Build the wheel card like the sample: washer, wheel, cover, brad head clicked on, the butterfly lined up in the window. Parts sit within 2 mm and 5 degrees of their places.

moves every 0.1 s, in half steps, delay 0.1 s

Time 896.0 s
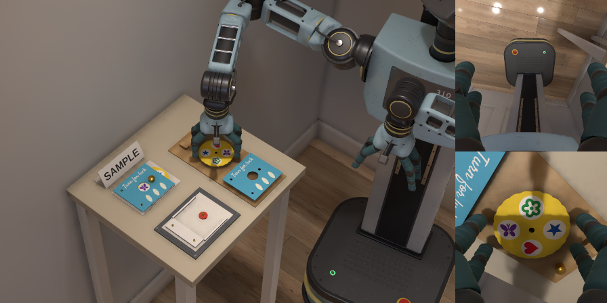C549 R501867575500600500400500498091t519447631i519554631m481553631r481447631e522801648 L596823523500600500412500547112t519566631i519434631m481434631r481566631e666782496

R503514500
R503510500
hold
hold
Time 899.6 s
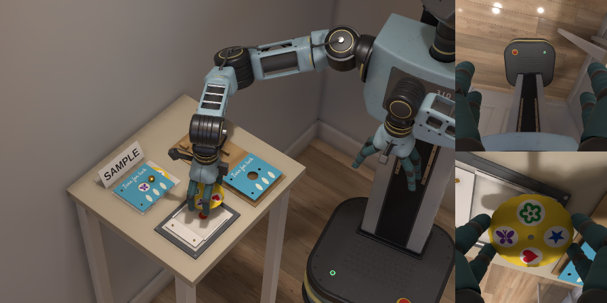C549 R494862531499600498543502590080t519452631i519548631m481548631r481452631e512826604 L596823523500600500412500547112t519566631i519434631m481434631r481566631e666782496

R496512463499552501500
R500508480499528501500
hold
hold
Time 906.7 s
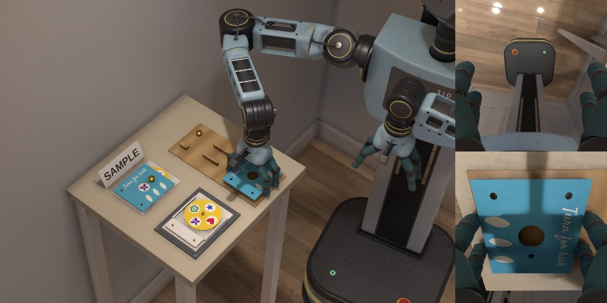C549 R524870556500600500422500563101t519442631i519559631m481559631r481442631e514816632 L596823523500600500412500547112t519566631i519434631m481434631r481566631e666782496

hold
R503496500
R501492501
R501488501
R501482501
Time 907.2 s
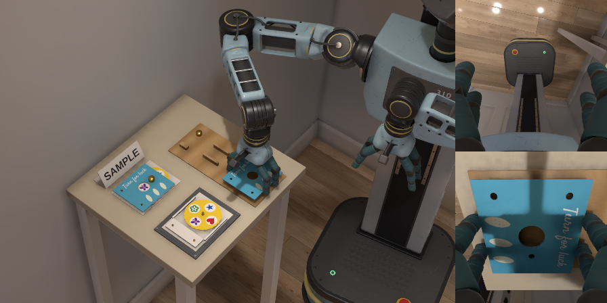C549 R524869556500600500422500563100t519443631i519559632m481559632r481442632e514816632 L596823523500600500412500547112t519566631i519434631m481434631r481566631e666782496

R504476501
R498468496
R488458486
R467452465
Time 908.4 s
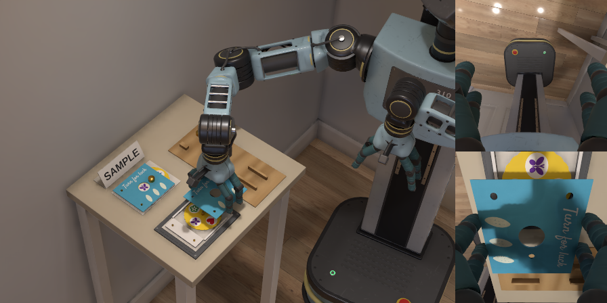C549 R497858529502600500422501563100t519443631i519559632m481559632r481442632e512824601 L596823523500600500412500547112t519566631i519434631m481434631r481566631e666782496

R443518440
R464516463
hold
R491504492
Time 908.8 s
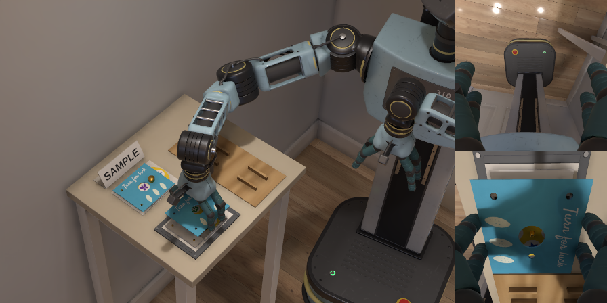C549 R490861521501600500422500563100t519443631i519559632m481559632r481442632e514824591 L596823523500600500412500547112t519566631i519434631m481434631r481566631e666782496

hold
hold
hold
hold
R504510501
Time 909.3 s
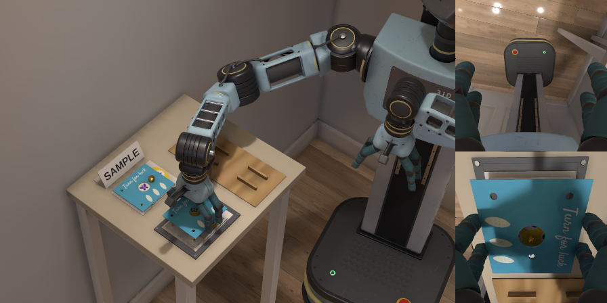C549 R489861521500600500422500563100t519443631i519559632m481559632r481442632e514824591 L596823523500600500412500547112t519566631i519434631m481434631r481566631e666782496

R504522501
R503532500500498500500
R503534500
R503528500
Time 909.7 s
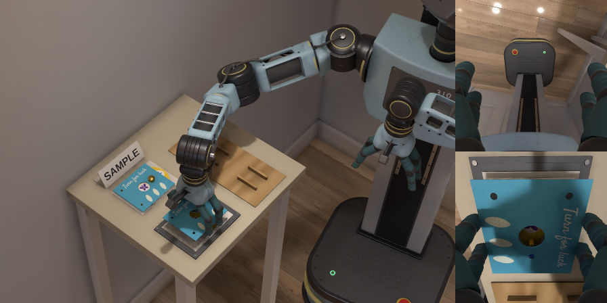C549 R489865520500600500422500562100t519443631i519559632m481559632r481442632e515825591 L596823523500600500412500547112t519566631i519434631m481434631r481566631e666782496

R503522500
R503514500
R504512501
hold
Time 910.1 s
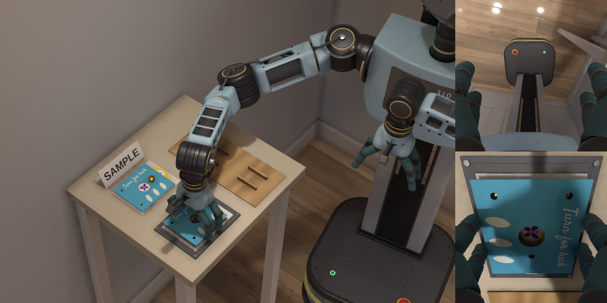C549 R489869520500600500422500562100t519443631i519559632m481559632r481442632e515826592 L596823523500600500412500547112t519566631i519434631m481434631r481566631e666782496

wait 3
Rt500505501i500492502m500492502r500506501
R501496501t500502501i500497501m500498501r500502501
R501492501t500499500i500501500m500501500r500499500
R503488500t500497500i500503500m500503500r500497500
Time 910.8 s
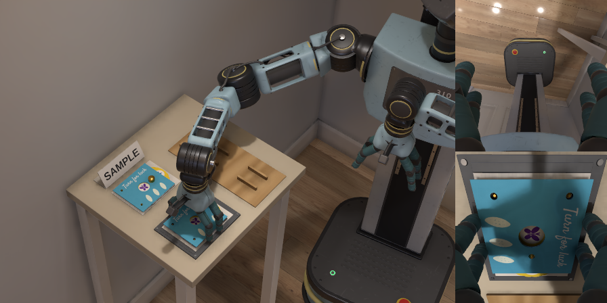C549 R489869520500600500422500562101t519442631i519559631m481559632r481442632e515826592 L596823523500600500412500547112t519566631i519434631m481434631r481566631e666782496

R503480500t500496500i500504500m500504500r500496500
R504472501
R503460503t500497500i500501500m500501500
R503456503r500499500
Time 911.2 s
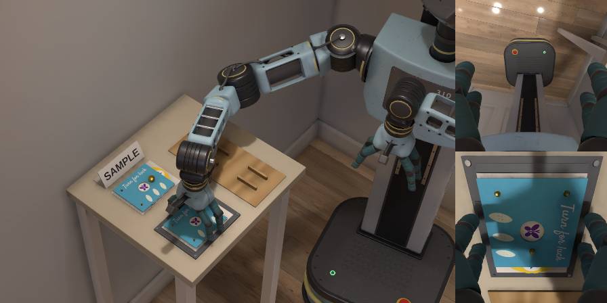C549 R489867520500600500422500562109t519438631i519563631m481563631r481438631e515825591 L596823523500600500412500547112t519566631i519434631m481434631r481566631e666782496

R501464501m500500499r500499500
Rm500501500
R503490500i500501500
hold
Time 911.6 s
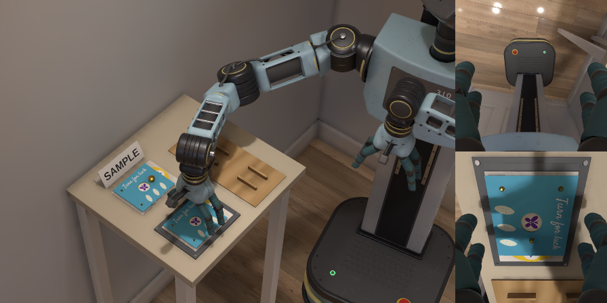C549 R489862520500600500422500562110t519437631i519563631m481564631r481436631e514824591 L596823523500600500412500547112t519566631i519434631m481434631r481566631e666782496

hold
R505496515500508500500t500506500i500495500m500495500r500505500
R505496535500520500500t500512500i500489500m500489500r500511500
R507494571500540500500t500511500i500489500m500489500r500511500
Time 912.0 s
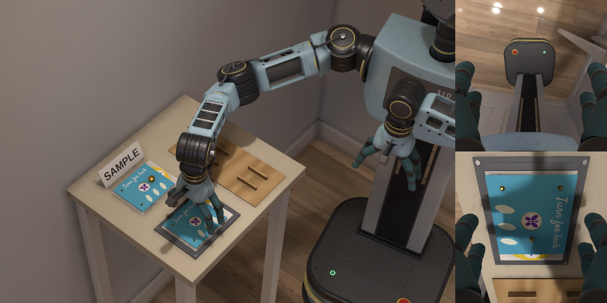C549 R489861522500600500424500565101t519442631i519559632m481560632r481441632e514824593 L596823523500600500412500547112t519566631i519434631m481434631r481566631e666782496

R507494603500558500500t500511499i500490499m500490499r500510499
R509494627500572500500t500511496i500490499m500490499r500510499
R510494640500578500500t500512490i500489495m500490496r500511495
R512494644501582499500t500517484i500488489m500488490r500512489
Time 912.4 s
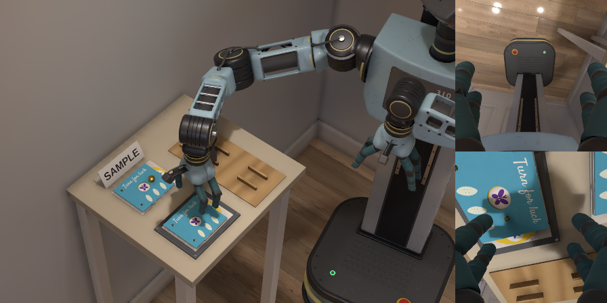C549 R490861539499600499449500586073t519458627i519546630m481547631r481454630e511823611 L596823524500600500412500547112t519566631i519434631m481434631r481566631e666782496

R512496644501582499500t500515484i500482482m500484484r500518482
R512498644501582499500t499511488i500485484m500485484
R512498644501582499500t500509493i500489488m500488487r500511488
R512502644501582499500t500507496i500492492m500491491r500508492
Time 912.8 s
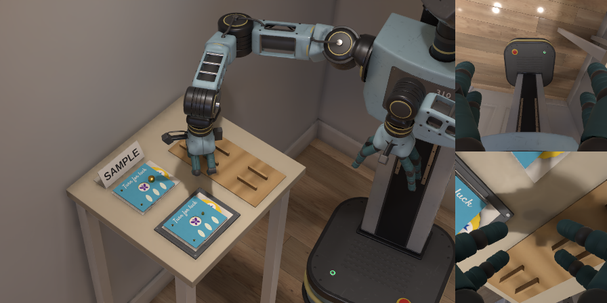C549 R491861561499600499490501600038t518474611i519528613m481529614r481471614e514813634 L596823523500600500412500547112t519566631i519434631m481434631r481566631e666782496

R513504643501582499500t500503498i500493496m500492495r500507495
R513510637500580497500t500502500i500497498m500498498r500502498
R511514627500574497500t500501500i500497499m500497499r500503499
R508520602500560497500i500498499m500498499r500502499
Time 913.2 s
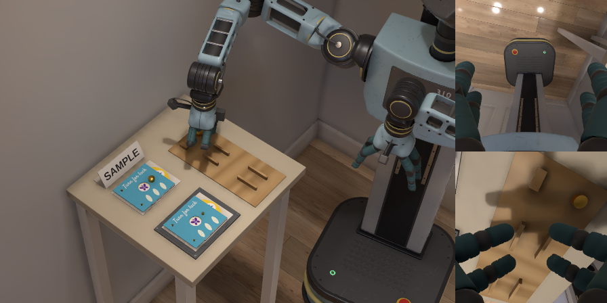C549 R493862582499600500532501595029t519478609i519523609m481524610r481477609e525795651 L596823523500600500412500547112t519566631i519434631m481434631r481566631e666782496

R505520573501542499500t500503498i500495497m500494497r500505497
R504516542501524499500t500501500i500499500m500499500r500501500
Rt500499501
hold
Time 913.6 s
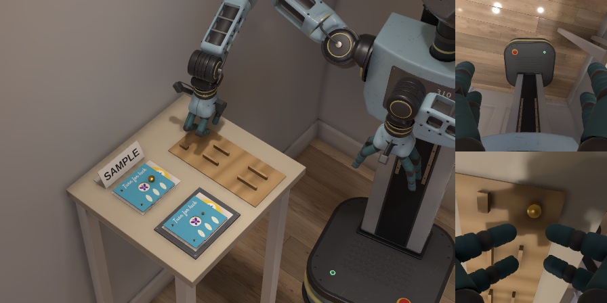C549 R493865591500600500549500587025t519480609i519521608m481521609r481479608e530790655 L596823523500600500412500547112t519566631i519434631m481434631r481566631e666782496

hold
hold
R503510503
R501522501
R501532501
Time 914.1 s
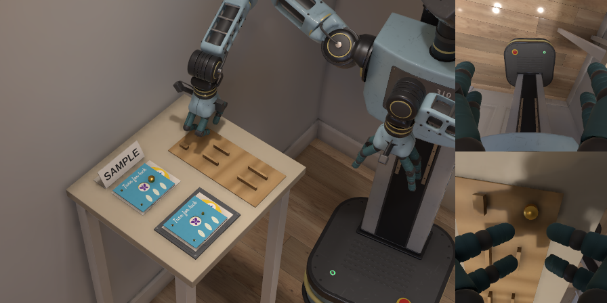C549 R493866591500600500550500587027t519478610i519521609m481521609r481479609e530790655 L596823523500600500412500547112t519566631i519434631m481434631r481566631e666782496

R501534501
R501530501
R501524501
R501518501
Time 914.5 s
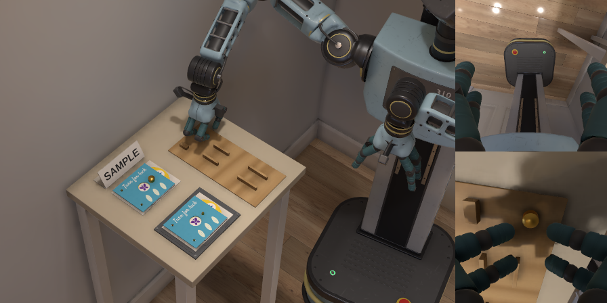C549 R493871591500600500550500587027t519478610i519521609m481521609r481479609e529791654 L596823523500600500412500547112t519566631i519434631m481434631r481566631e666782496

R504514501
Re497510500
R504504501
R501500501
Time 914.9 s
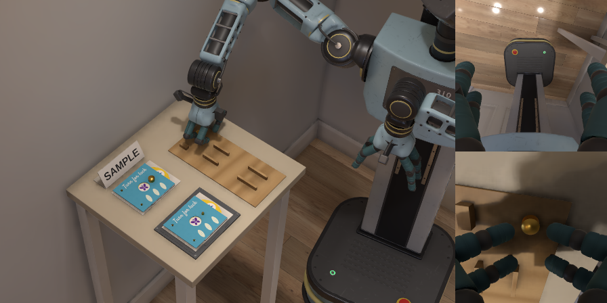C549 R493874592500600500550500587027t519478610i519521609m481521609r481479609e529792654 L596823523500600500412500547112t519566631i519434631m481434631r481566631e666782496

hold
hold
hold
Rt500506499i500495500m500495500r500505500
hold
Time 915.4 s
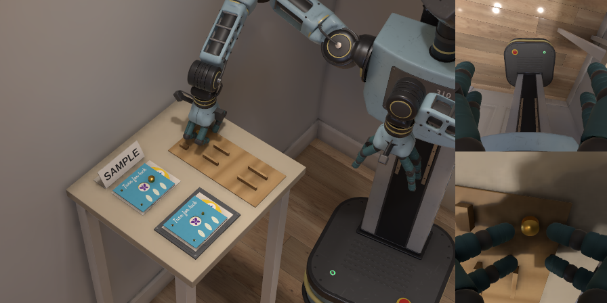C549 R493874592500600500550500587025t519479609i519520609m481521609r481479609e529792654 L596823523500600500412500547112t519566631i519434631m481434631r481566631e666782496

R503498500i500495500m500495500r500505500
Rt500505500i500495500m500495500r500505500
Rt500505500i500495500m500495500r500505500
R503500500t500505500i500495500m500495500r500505500
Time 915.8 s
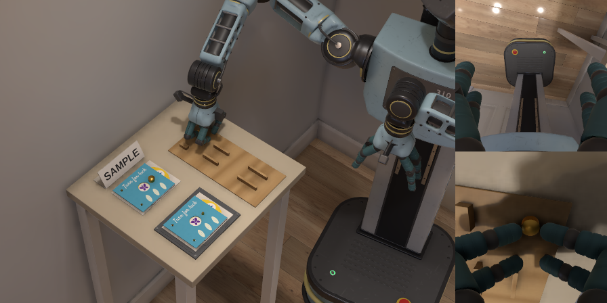C549 R493874592500600500550500587011t519487609i519514609m481515609r481486609e529792654 L596823523500600500412500547112t519566631i519434631m481434631r481566631e666782496

Rt500505500i500495500m500495500r500505500
Rt500505500i500495500m500495500r500505500
Rt500499500i500499500m500495500r500505500
Rt500499499i500500499m500495500r500505500
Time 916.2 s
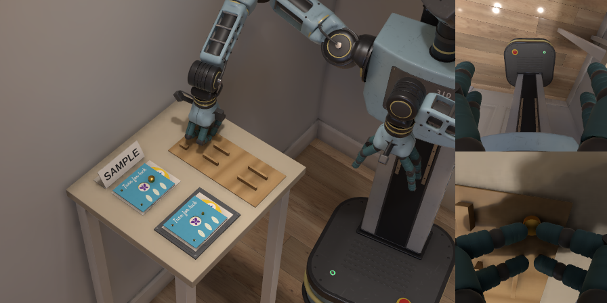C549 R493874591500600500550500587006t519489610i519512610m481509609r481491609e529792654 L596823523500600500412500547112t519566631i519434631m481434631r481566631e666782496

Rm500495500r500505500
Rt500503499i500497499m500499499r500501499
Rt500505498i500495497m500498497r500502497
R503496500
R503494500i500493496m500497497r500503497
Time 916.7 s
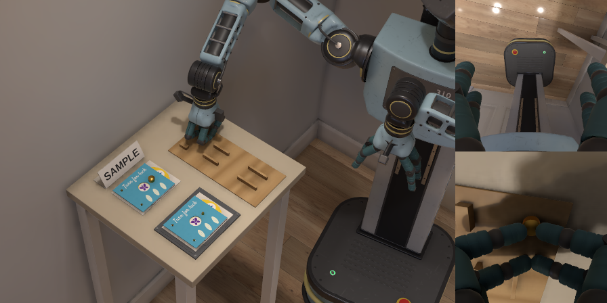C549 R493874591500600500550500587006t519489609i519512609m481507608r481494608e529792654 L596823523500600500412500547112t519566631i519434631m481434631r481566631e666782496

R501486501
R501478501
R501468501
R504458498
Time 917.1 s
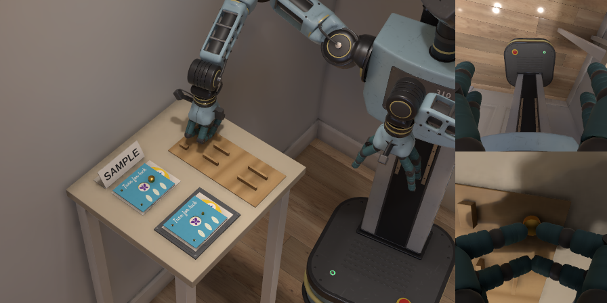C549 R493871591500600500550500587006t519489609i519512610m481506608r481494608e529791654 L596823523500600500412500547112t519566631i519434631m481434631r481566631e666782496

R504448487
R505440469500502500500
R506438436500504500500
R509442404500508500500
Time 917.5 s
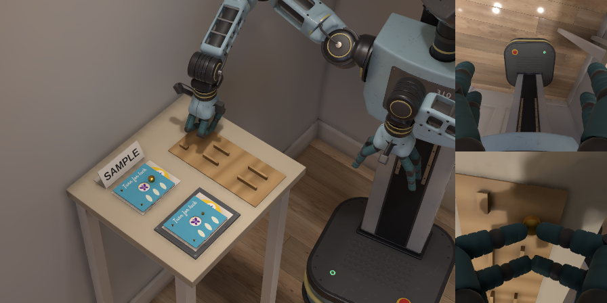C549 R493863588500600500550500586006t519489609i519512610m481506608r481494608e528792654 L596823524500600500412500547112t519566631i519434631m481434631r481566631e666782496

R510454380500508500500
R510468368500510500500
R511480364500510500500
R511488364499510501500e440630371
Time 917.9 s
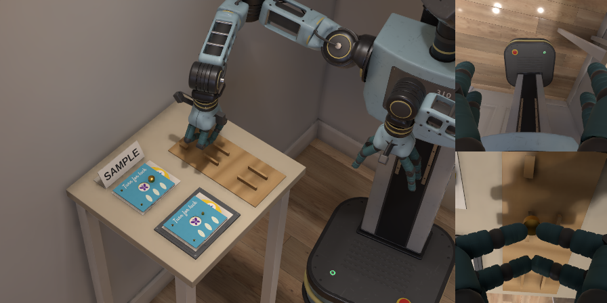C549 R494857568500600501554499584006t519489609i519512610m481506608r481494608e517806641 L596823523500600500412500547112t519566631i519434631m481434631r481566631e666782496

R512494362499510501500
R512500362499510501500
R514504361499510501500e487568349
R515508362499508501500e497540356
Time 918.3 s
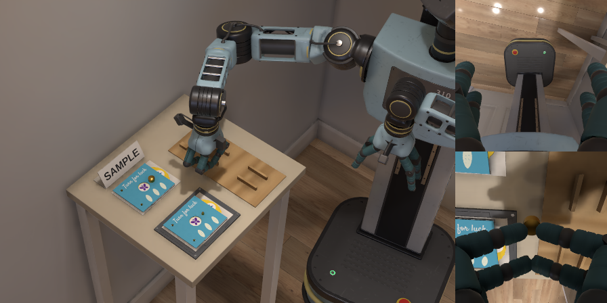C549 R495857547501600500559499581006t519489609i519512610m481506608r481494608e512822619 L596823523500600500412500547112t519566631i519434631m481434631r481566631e666782496

R514510367499508501500e504516366
R513510379500508503500e509498381
R509512404e512498406
R508512430
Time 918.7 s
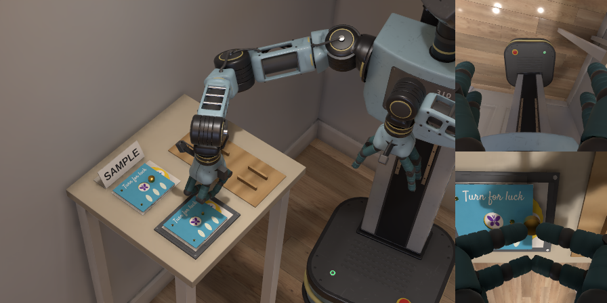C549 R497859528501600501562499579006t519489609i519512610m481506608r481494608e512824600 L596823523500600500412500547112t519566631i519434631m481434631r481566631e666782496

R505510460497502503500
hold
hold
hold
